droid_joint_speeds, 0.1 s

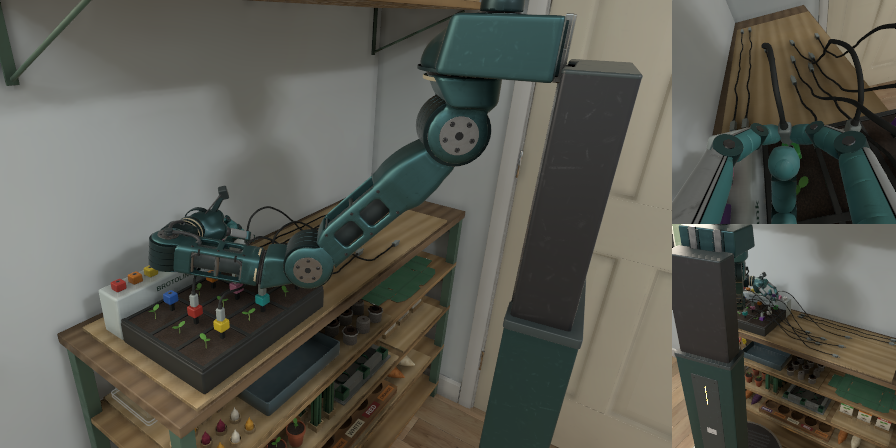R joints -27 37 62 -91 -99 -140, 532 -7 992, -17 -85 -50, -67 47 -57, 15, tips 0 -12 153, 13 8 150, 18 -11 99. Torso joints 675. Base. Camera -101 779 1476, 41 -82 -41, -89 -46 3

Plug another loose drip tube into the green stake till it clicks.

[0.00, 0.08, -0.42, 0.01, 0.00, 0.15, 1.00, 0.000, 0.000, 0.000, 0.000, 0.000, 0.000, 0.000, 0.000, 0.000, 0.000, 0.000, 0.000, 0.00]
